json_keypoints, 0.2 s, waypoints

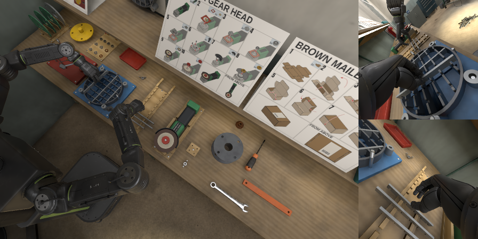R 557 -161 67, 0 1 -100, 99 11 1, 15, tips 13 26 104, 20 53 105, 5 53 105, -8 33 55, -17 32 50. L 563 139 71, 0 -12 -99, 0 99 -12, 0, tips 13 -32 104, 20 -43 105, 5 -44 105, -8 -36 47, -18 -35 43. Base. Camera 350 -560 1013, 29 18 -94, 57 -82 2
{"right": {"points": [556.8, -161.6, 186.6, 540.1, -162.4, 66.6, 574.5, -158.7, 66.7], "thumb": [12.8, 25.7, 104.0], "index": [19.8, 53.0, 105.3], "middle": [5.3, 52.8, 105.1], "ring": [-8.1, 33.4, 55.5], "little": [-17.5, 32.5, 50.2]}, "left": {"points": [563.9, 153.7, 190.5, 563.3, 149.1, 70.2, 563.3, 129.3, 72.6], "thumb": [12.8, -32.5, 104.0], "index": [20.0, -43.0, 105.2], "middle": [5.2, -44.1, 105.0], "ring": [-8.1, -35.7, 46.8], "little": [-18.4, -35.2, 42.9]}, "base": [0.0, 0.0, 0.000]}

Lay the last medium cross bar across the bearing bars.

{"right": {"points": [557.2, -179.3, 182.3, 539.8, -178.9, 62.3, 574.5, -178.9, 62.3], "thumb": [12.4, 24.9, 104.1], "index": [19.8, 53.7, 105.3], "middle": [5.3, 52.9, 105.0], "ring": [-8.1, 33.5, 55.5], "little": [-17.2, 32.4, 50.2]}, "left": {"points": [563.7, 153.6, 191.1, 563.2, 149.4, 70.8, 563.2, 129.0, 73.2], "thumb": [19.7, -67.6, 82.9], "index": [13.1, -19.0, 89.7], "middle": [3.5, -25.9, 93.1], "ring": [-8.2, -34.9, 47.2], "little": [-18.1, -35.3, 43.0]}, "base": [0.0, -0.2, 0.000]}
